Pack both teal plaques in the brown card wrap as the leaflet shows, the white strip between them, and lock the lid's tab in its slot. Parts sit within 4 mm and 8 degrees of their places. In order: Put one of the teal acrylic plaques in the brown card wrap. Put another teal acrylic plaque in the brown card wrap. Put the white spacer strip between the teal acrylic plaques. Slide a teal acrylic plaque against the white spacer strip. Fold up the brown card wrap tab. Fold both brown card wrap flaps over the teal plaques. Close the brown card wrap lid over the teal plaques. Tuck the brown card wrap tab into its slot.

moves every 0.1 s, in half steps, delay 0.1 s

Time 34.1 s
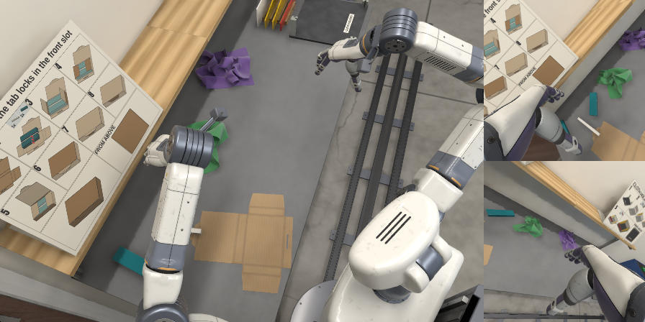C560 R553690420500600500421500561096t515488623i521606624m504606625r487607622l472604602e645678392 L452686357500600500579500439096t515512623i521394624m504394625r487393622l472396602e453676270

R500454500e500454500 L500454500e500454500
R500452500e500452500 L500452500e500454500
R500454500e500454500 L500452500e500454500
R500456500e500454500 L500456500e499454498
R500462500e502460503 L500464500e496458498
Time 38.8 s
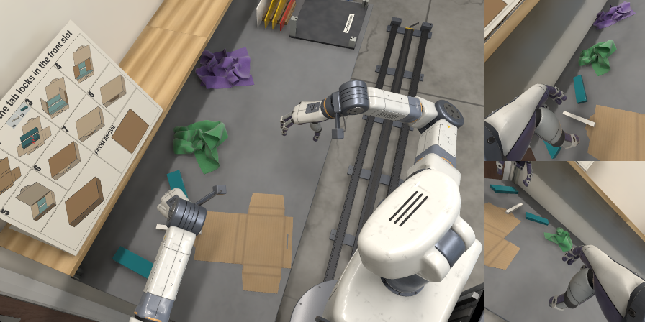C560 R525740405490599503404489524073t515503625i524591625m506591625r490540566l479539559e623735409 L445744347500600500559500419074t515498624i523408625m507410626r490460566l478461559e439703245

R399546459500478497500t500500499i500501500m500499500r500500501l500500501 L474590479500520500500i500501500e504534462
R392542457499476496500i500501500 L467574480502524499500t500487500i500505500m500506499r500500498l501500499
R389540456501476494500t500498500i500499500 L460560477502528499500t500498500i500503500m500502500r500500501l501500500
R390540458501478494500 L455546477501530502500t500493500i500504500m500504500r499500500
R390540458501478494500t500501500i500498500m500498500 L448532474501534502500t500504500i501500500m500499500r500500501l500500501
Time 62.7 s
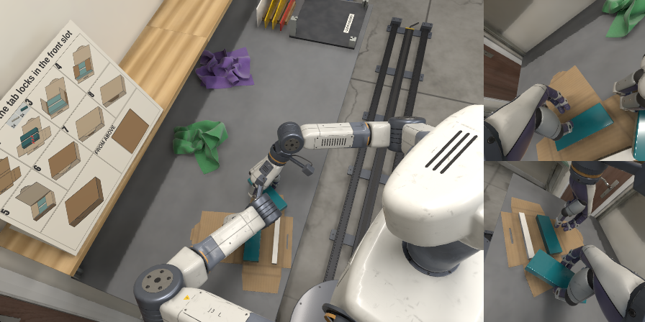C560 R503771375500600500417500444041t515519624i524576625m506575625r490543556l478542551e601725394 L480770343518598498598482490021t515472624i523435625m507435625r490460566l479461560e450687283

R554500432500544500500 L381500512497502477500e475476447
R552502430500544500500 L381506512499502478500e483484460
R550502430500544500500 L385516514500502480500e491496474
R545502423500544500500 L390526513500502483500
R538504421500542500500 L393538511498500484500
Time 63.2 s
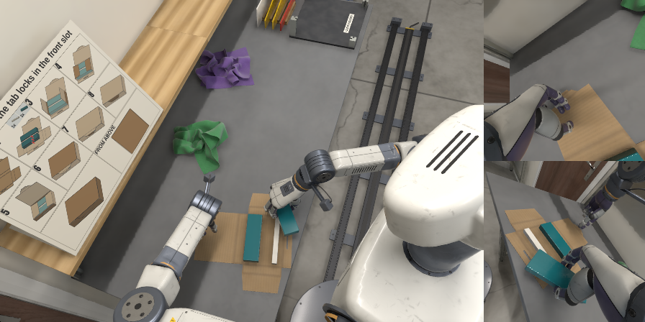C560 R517772356500600500402500480041t515519624i524576625m506575625r490543556l478542551e620732379 L450772347537593496592463489021t515472624i523435625m507435625r490460566l479461560e445683271

R526506415500542500500 L416538508499500488500
R517508410500544500500 L452524503
R508506424500536500500
R505502456500520500500 L502500499
hold
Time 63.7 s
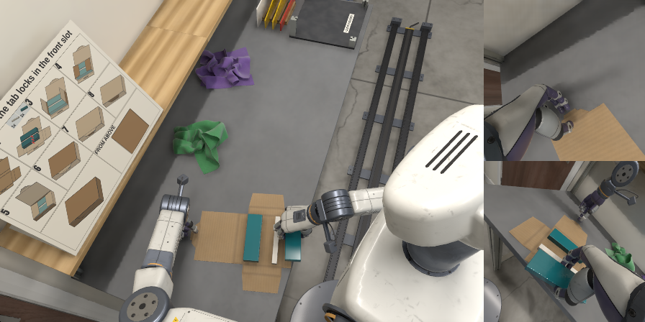C560 R520773339500600500400500510041t515519624i524576625m506575625r490543556l478542551e624740354 L440777347542591495590458489021t515472624i523435625m507435625r490460566l479461560e446686272

R498500501
L500502503
hold
hold
hold
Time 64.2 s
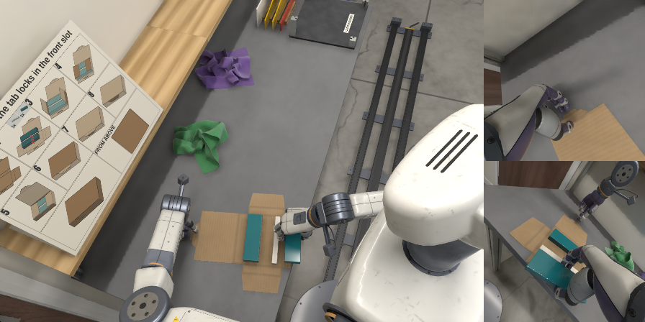C560 R520773339500600500400500510041t515519624i524576625m506575625r490543556l478542551e624740354 L440777348542591495590458489021t515472624i523435625m507435625r490460566l479461560e446686272

R502498499
hold
hold
hold
R500518500
R498536501
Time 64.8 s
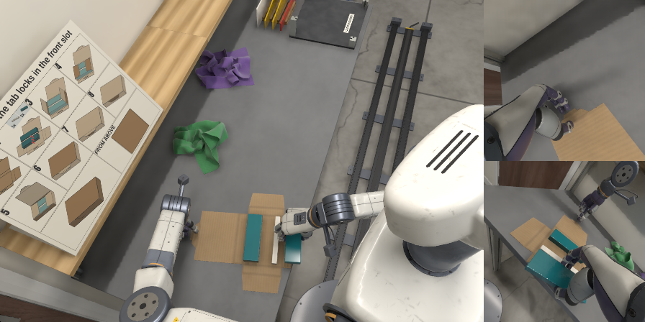C560 R520773338500600500400500510041t515519624i524576625m506575625r490543556l478542551e624740354 L440777348542591495590458489021t515472624i523435625m507435625r490460566l479461560e446686272

R494540502
R488528501
R478514501
R471506502
R467500503
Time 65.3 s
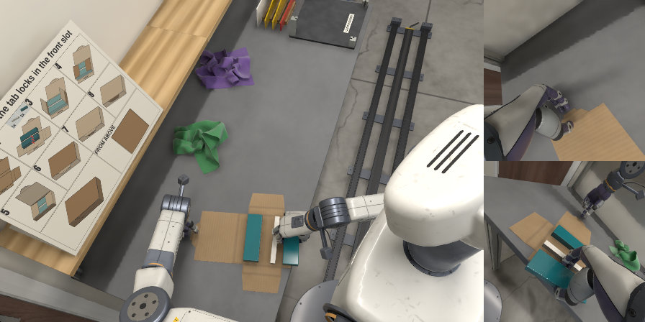C560 R518780339500600500400500510041t515519624i524576625m506575625r490543556l478542551e623740353 L440777348542591495590458489021t515472624i523435625m507435625r490460566l479461560e446686272

R468500504t501518497i499492499m500491498
R478500504t500506499i500497499m500497499
Rt500499500i500501500m500501500
Rt500497500i500503500m500503500
Rt500496500i500505500m500505500
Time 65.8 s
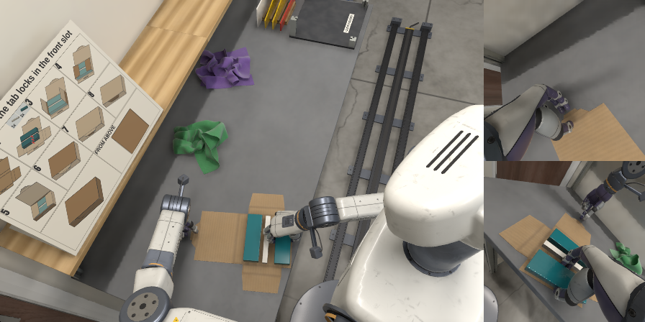C560 R513780340500600500400500510044t515517624i524576625m506576625r490543556l478542551e617742353 L440777348542591495590458489021t515472624i523435625m507435625r490460566l479461560e446686272

Rt500494500i500506500m500506500r500498504l500498504
Rt500496500i500503500m500503500r500499504l500499503
Rr500498507l501498506
R502500499500500503500t500499500i500501500m500501500
R502496496501494514500r500499505l501499504
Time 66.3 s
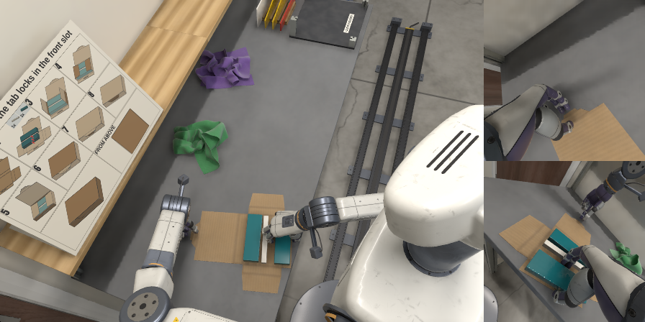C560 R513780340500600500400500510055t515511624i524582625m506582625r490541562l479539556e618742353 L440777348542591495590458489021t515472624i523435625m507435625r490460566l479461560e446686272

R505492494501488527500t500498500i500502500m500502500r500500502l500500502
R508488494502484536500i500501500r500500502
R511488494500482540500t500499500l500500501
R511488494500482540500
R511490494499482538500
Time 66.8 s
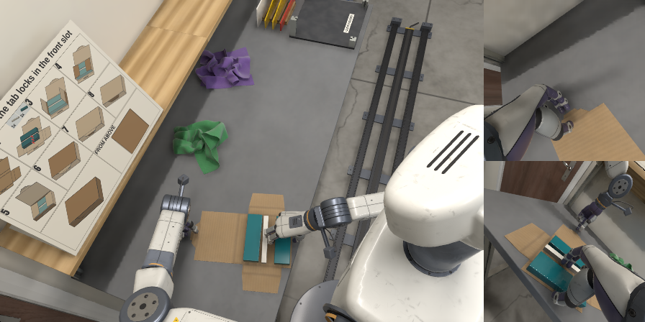C560 R513778338476597499403476499059t515510624i524584625m506584625r490540566l479539559e630736358 L440777348542591495590458489021t515472624i523435625m507435625r490460566l479461560e446686272

R500494497499488528500
R486496501499492518500
R471498502
R465500504
R462500503
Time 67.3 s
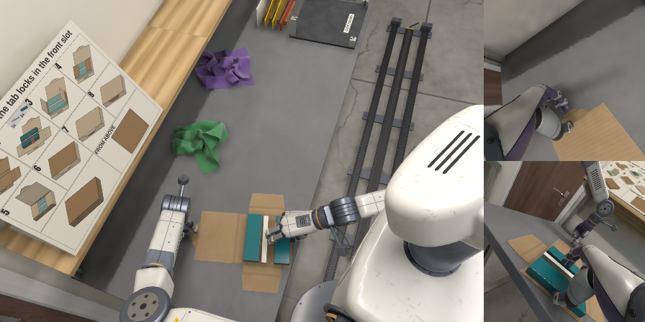C560 R510776338460591497409459492059t515509624i524584625m506584625r490540566l479539560e631735361 L440777348542591495590458489021t515472624i523435625m507435625r490460566l479461560e446686272

R464500505
R475500504t500501500
hold
hold
hold
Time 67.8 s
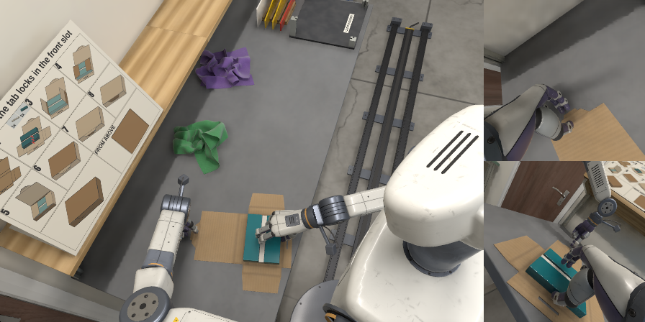C560 R504776339460591497409460492059t515509624i524584625m506584625r490540566l479539560e626737362 L440777348542591495590458489021t515472624i523435625m507435625r490460566l479461560e446686272

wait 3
R498500501
hold
Rt499502500
hold
hold
R508486507t500501500i500495500m500495500
R511472514i500490500m500490500
R489468526t500511500i500496500m500496500r500500499l500500499
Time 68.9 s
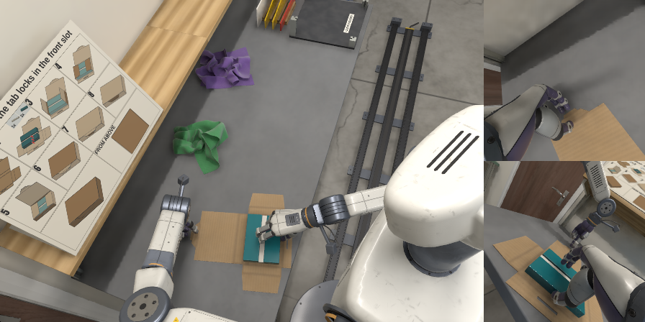C560 R505774340460591497409459492053t515510624i524579625m506579625r490540566l479539560e627736363 L440777348542591495590458489021t515472624i523435625m507435625r490460566l479461560e446686272

R455476534t501524497i499492499m500492498r500500497l501500497
R425488537500502500500t500503500i500495500m500496500r500500501l501500500
R415498534499502498500t500502500r500500501l500500501
R413504534t499499501i501497500m500497501
R414504532500502497500t500503500i500496500m500496500
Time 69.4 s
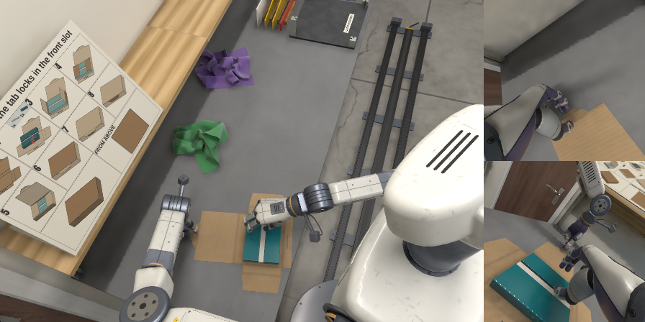C560 R490771348460592496409460493034t515522624i524571625m506572625r490540566l479539559e612739370 L440777348542591495590458489021t515472624i523435625m507435625r490460566l479461560e446686272

R417504530t500503500i500496500m500495500
R422508526t500504500i500496500m500495500
R431514522500502500500i500496500m500496500
R444520515t500504500m500497500
R453524508t500506499i499497499m500497499
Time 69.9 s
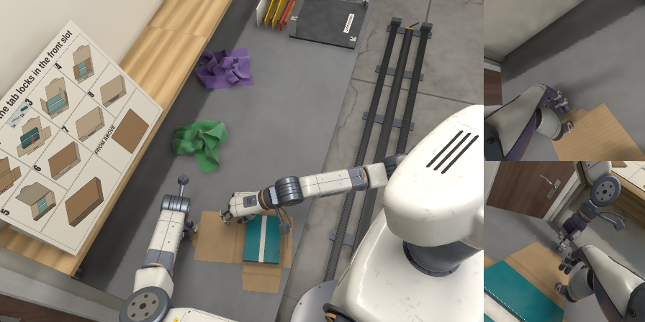C560 R474774353461592497408461494023t515527624i524565625m506565625r490540566l479539559e597740373 L440777348542591495590458489021t515472624i523435625m507435625r490460566l479461560e446686272

R459524506t501514496i499493498m500493497r500500497l501501498
R472518503t500502500i500499500m500499500r499500500l501500500
Rt500505499i500497500m500498500r500500499l500500499
Rt499493502i501504501m500504502r500500502l500500501
Rl500500501
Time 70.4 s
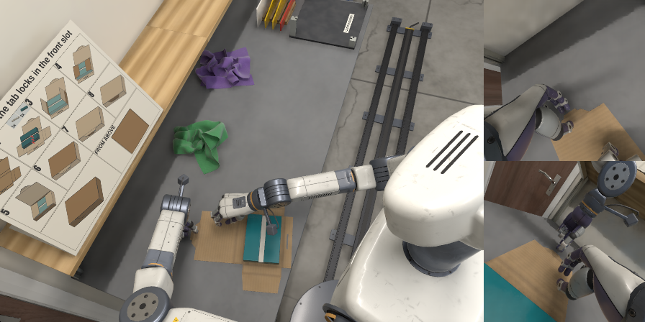C560 R467778354461592497408461494010t515536623i523561624m506561624r490540565l479539558e589740372 L440777348542591495590458489021t515472624i523435625m507435625r490460566l479461560e446686272

hold
R500504500 L500504500
R500512500 L502510499
R500520500 L504514499
R500522500 L504516499
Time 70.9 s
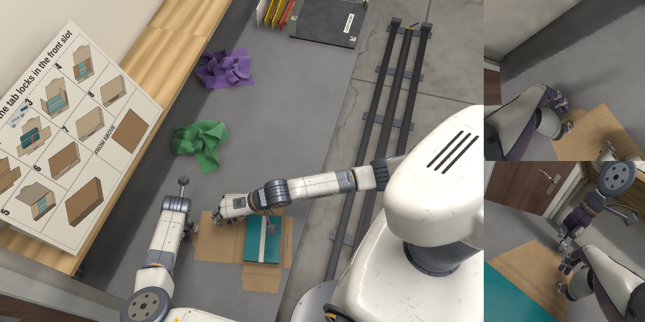C560 R467779354461592497408461494019t515530624i524564625m506564625r490540566l479539560e589740371 L440779347542591495590458489021t515472624i523435625m507435625r490460566l479461560e446687272

R497518500 L506514501
R497516500 L507508500
R493516500t501497501 L510504500
L512502499
R496514501t501495502 L512500499
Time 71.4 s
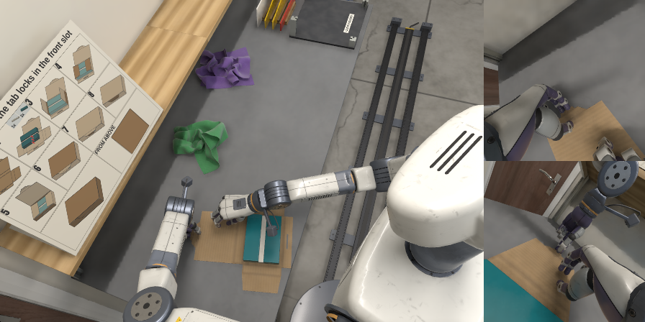C560 R467780354461592497408461494017t515533623i524564625m506564625r490540566l479539560e589740371 L441780347541591495590459489023t515472624i523435625m507433625r490460566l479461560e447688272

L512498499m500504500
Rt500493502 L510496500i500502500
L510498500m499507498
Rt500492502 L503502500m499509498
Rt500491502 L490506503m499511497
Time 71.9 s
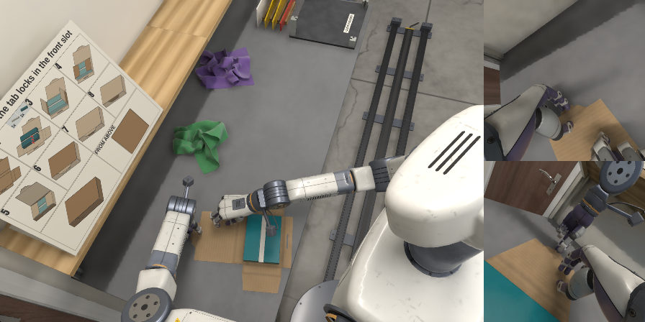C560 R466780354461592497408461494016t515533624i524564625m506564625r490540566l479539560e588740371 L442779347541591495590459489024t515472624i523435626m506429627r490460566l479461560e446687272

Rt500490502 L485508504m499512496
L491510502m499511496
Rt500489502 L503508500
L513504498m500505498e498494501
Rt500488502 L518500497m500504499
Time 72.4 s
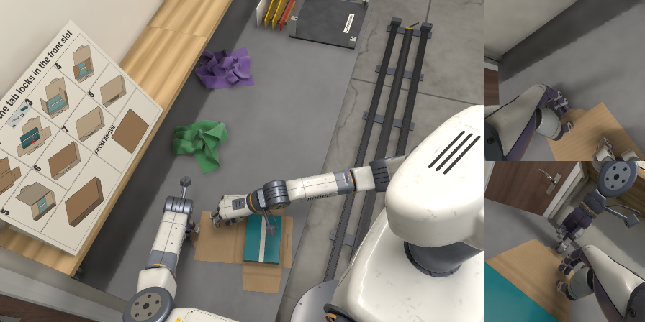C560 R466780354460592497408460494018t515532624i524564625m506564625r490540566l479539560e588740371 L441780347541591495590459489020t515472624i523436626m506436625r490460566l479461560e447688272

L518496497
Rt500489502 L514494499m500507498
L514494502
Rt500489503 L514498502m501509496
L517502502i500501499m501510496
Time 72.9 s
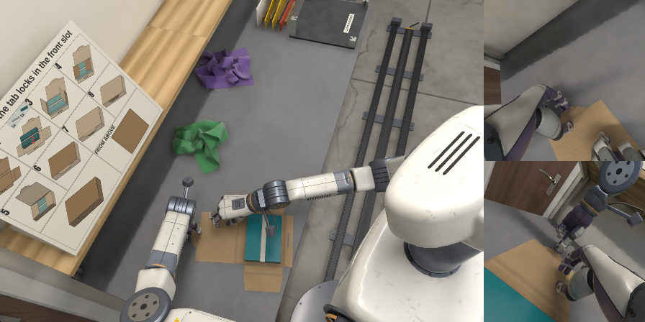C560 R466780354461592497408460494019t515530624i524564625m506564625r490540566l479539560e588740371 L442778347541591495591459490023t515472624i524434626m506432626r490460566l479461560e446687272

L517504502
L508506501m500499501
L503508500m500494502
Rt499488501 L501512502
Rt499488501 L498510501
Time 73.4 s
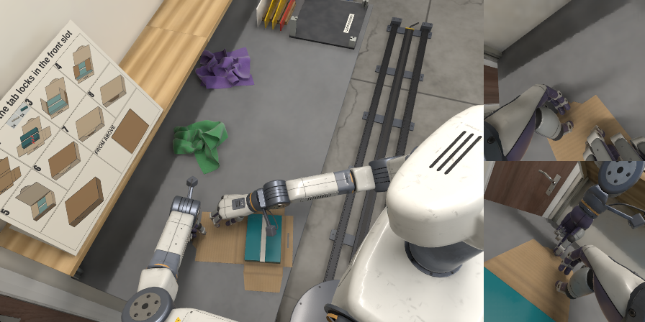C560 R466779354460592497408460494019t516530625i524564625m506564625r490540566l479539560e588740371 L446780347542591495590458489020t515472624i523436625m507436625r490460566l479461560e446687272

Li500499501
Rt499488501 L500502500
L500494500
Rt499487501 L500492500i501497501
hold
L498498501i500500499
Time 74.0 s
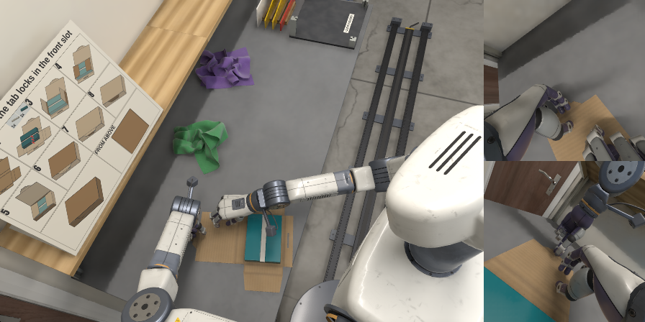C560 R466780354460592497408460494019t515530624i524564625m506564625r490540566l479539560e588740371 L446779347542591495590458489021t515471624i524435626m507436625r490460566l479461560e446687272

Li500501499
Li500501500
Rt499487502
hold
Rt498487503
L497502502
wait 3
L482502503500498500500
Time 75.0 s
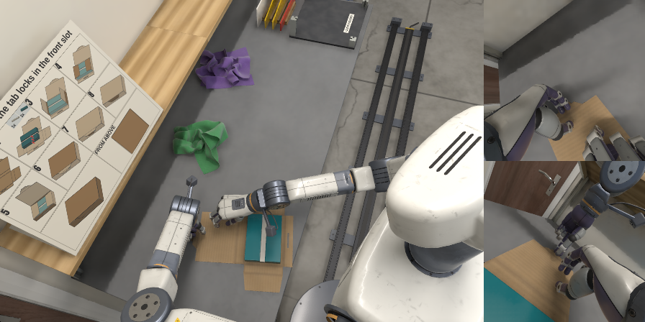C560 R466779354460592497408460494020t515530625i524564625m506564625r490540566l479539560e588740371 L445778347542591495590458489021t515472624i524435626m507436625r490460566l479461560e446687272

L468502504500496500500
Rt499487501 L469508506
L485516504
L497516502
L502510499
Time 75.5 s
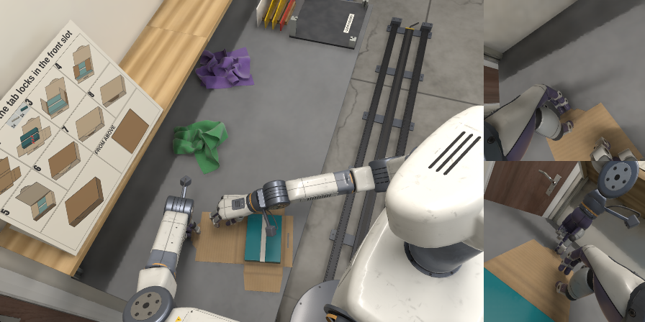C560 R466779354460592497408460494020t515530624i524564625m506564625r490540566l479539560e588740371 L441780348542591496590458491020t515472624i524437625m507436625r490460566l479461560e447688273

Li500498500
hold
L500506500
Li500497501
hold
L502504499
L504504499i500496501
L509504498499498498500
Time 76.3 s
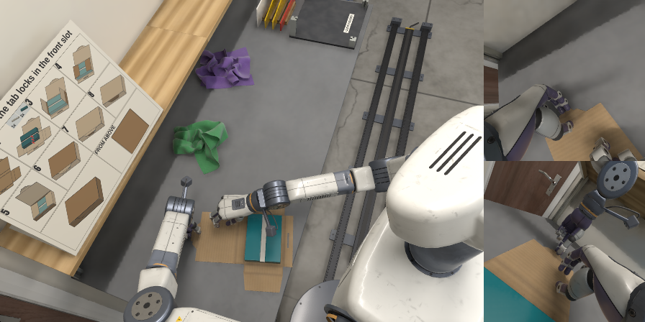C560 R466779354460592497408460494020t515530624i524564625m506564625r490540566l479539560e588740371 L442780348541591496590458491021t515472624i523436625m507435625r490460566l479461560e447688272

L510506497i501497501m499500500
L510506497i501497501m499501500
Lm499503500
hold
Li500499500m500505499
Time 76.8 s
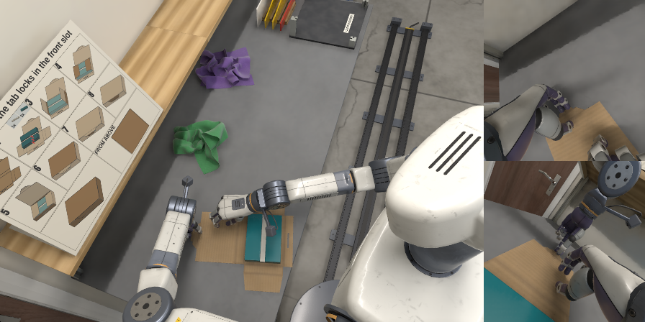C560 R466779354460592497408460494020t515529624i524564625m506564625r490540566l479539560e588740371 L442779348541591497591459492024t515472624i524434626m506432626r490460566l479461560e447688272

Lm500506499
hold
Rt499488501 L506506498i501500500m499507499
L509502498
L509498498i500501500m499508498
L509498498
Rt498489502 Lm500510497
Rt498490502 Lm500510496
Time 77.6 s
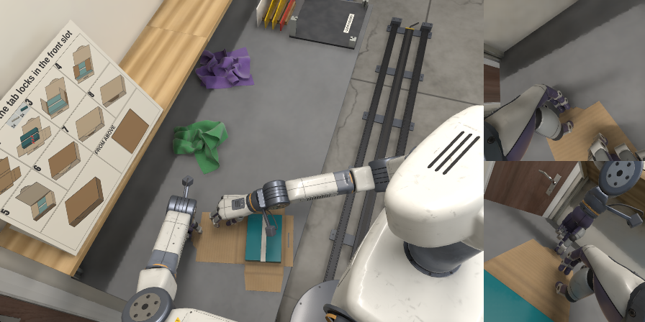C560 R466780354460592497408460494021t515529624i524564625m506564625r490540566l479539560e588740371 L443779347541591497591459492023t515472624i524435626m506432627r490460566l479461560e446688272

L507502500m500511496
Lm500511496
Rt498491502 Lm500511496
hold
Lm500496501
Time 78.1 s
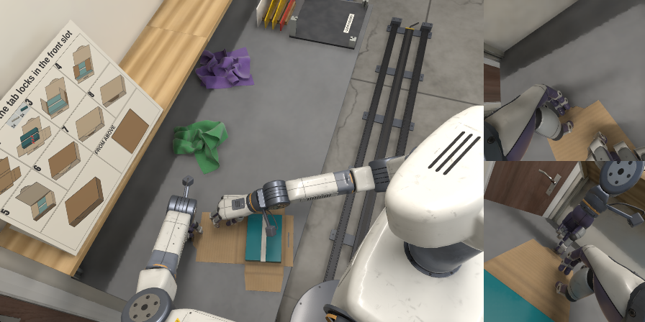C560 R466780354460592497408460494020t515529624i524564625m506564625r490540566l479539560e588740371 L443778347542591497591458492019t515472624i524433626m506441623r490460566l479461560e446687272

Li499503499m500493503
L503504500i499504499m500493502
L503502498m500497501
Rt498491502 L506500498499498498500i500505499
L506500498
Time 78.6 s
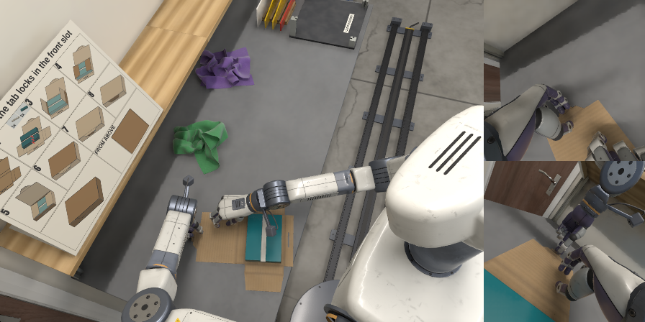C560 R466779354460592497408460494020t515529624i524564625m506564625r490540566l479539560e588740371 L443778347542591497590458492022t515472624i524433626m506436625r490460566l479461560e446687272

L509502498i499506499
L509504498
L507504500
Li499504499
hold
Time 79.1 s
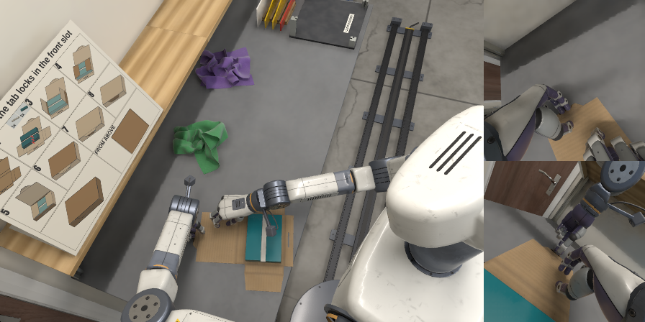C560 R466779354460592497408460494019t515530625i524564625m506564625r490540566l479539560e588740371 L445778347542591497590458493020t515472624i523437625m506435625r490460566l479461560e446687271

Rt498490501 Li500500499
Li501497500
Li501496501m500499500
hold
hold
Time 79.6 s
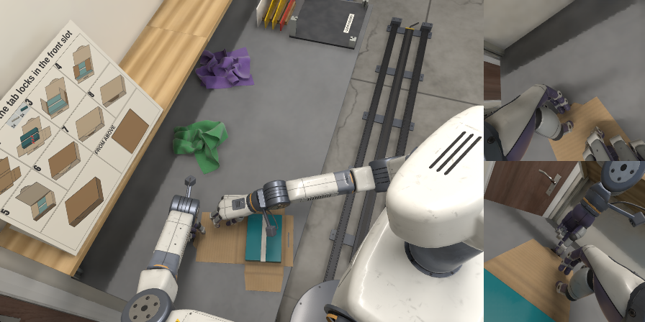C560 R466780354460592497408460494019t515530624i524564625m506564625r490540566l479539560e588740371 L445778347542591497590458493021t515472624i524436625m506435625r490460566l479461560e446687271

hold
L500506500m500500501e500496503
L501510502
L503512500
L503514500500500500500i500498501
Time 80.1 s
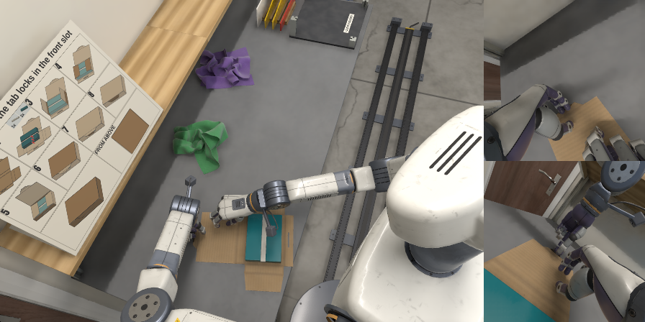C560 R466780354460592497408460494019t515530624i524564625m506564625r490540566l479539560e588740371 L446778347542591497590458493020t515471624i524437625m506436625r490460566l479461560e446687272

L500514500i500497501m500498501
L497514500m500497501
L496512501i500496501
L497508500i501495501
L497502500i501494501m501496501
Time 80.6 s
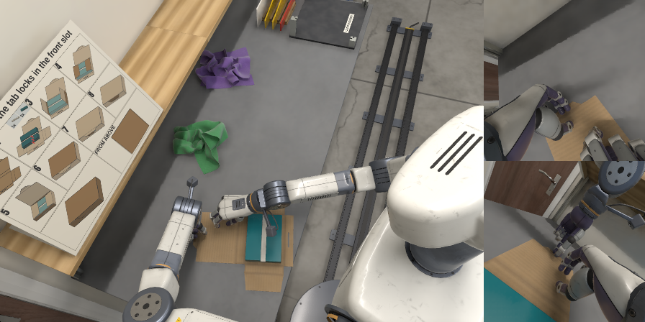C560 R466780354460592497408460494019t515530624i524564625m506564625r490540566l479539560e588740371 L446780347542591497591458492018t515472624i523439625m506437625r490460566l479461560e446688272

L497496500i501493501m501495501
L497494500m501496501
Li501494501m500498501
Rt498490502 Lm500501500
Li500498501m499502499
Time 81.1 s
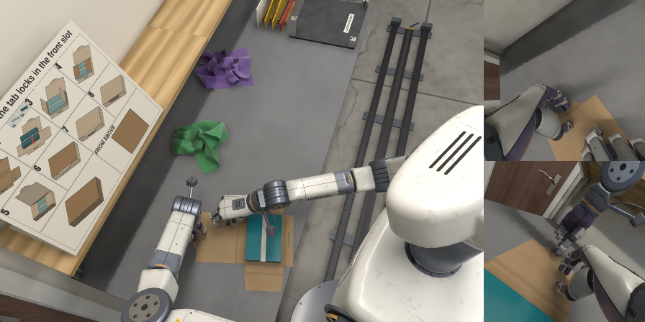C560 R466780354460592497408460494019t515530624i524564625m506564625r490540566l479539560e588740371 L446778347542591497590458493024t515471624i524432626m507433626r490460566l479461560e446687271

Li500499501
R502514503 L497502502i500500501m500501500
R511496502502498499500 L494492502i500501500
R524474499502494499500 L494484505i500501500
R546458498500494500500 L496482518i500501500
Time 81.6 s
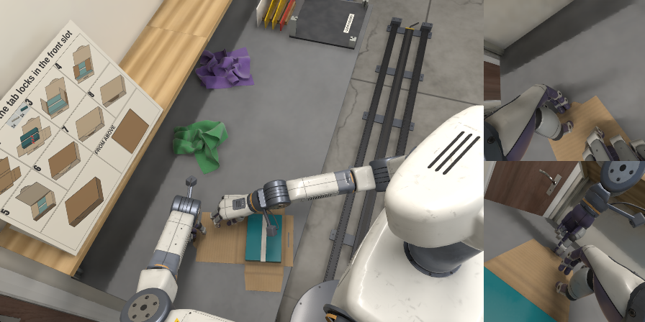C560 R468778354461592497408461493026t514523626i524564625m506564625r490540566l479539560e590740373 L445777347542591497590458493023t515472624i524433626m507435625r490460566l479461560e446686271

R565452496497492502500t501501499 L501488532i500502499
R589470498489488506500t502507499 L506494541
R601484501484480509500t502508499 L505500544
R610498502480474513500 L507504545
R611500504478472514500 L505508544e520504543
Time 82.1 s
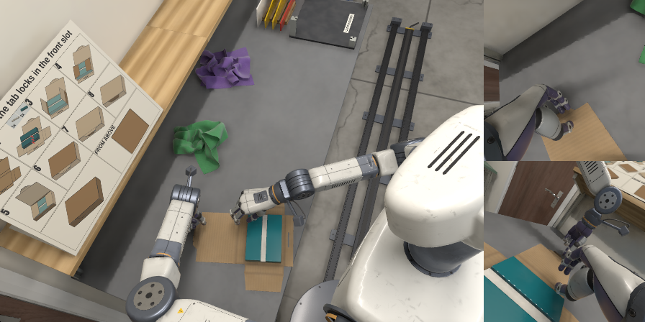C560 R488771353457589485412455485021t515528625i524564625m506564625r490540566l479539560e608730386 L446776356542591496590458493021t515472624i524435625m507435625r490460566l479461560e449687279

R608502506480474513500 L507512535
R605504506480476513500 L505512529
R600510507483480510500e508386587 L503510518
R596518508485484506500e510416553
R587528499488488504500
